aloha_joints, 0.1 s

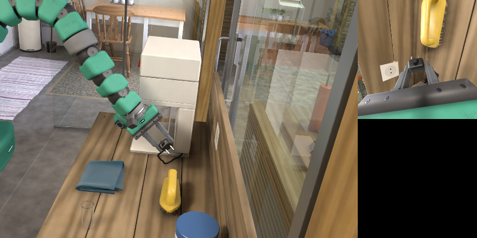R joints 3 8 -12 30 -26 -4 -59, 676 -5 985, 72 -8 -69, -68 -24 -69, 35. Torso joints 298. Camera 682 -1066 1579, 3 90 -43, 99 2 10
[0.057, 0.144, -0.205, 0.518, -0.451, -0.068, -1.025, 0.32, 0.298]

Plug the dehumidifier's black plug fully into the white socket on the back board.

[0.104, 0.161, -0.255, 0.490, -0.602, -0.077, -1.137, 0.23, 0.298]
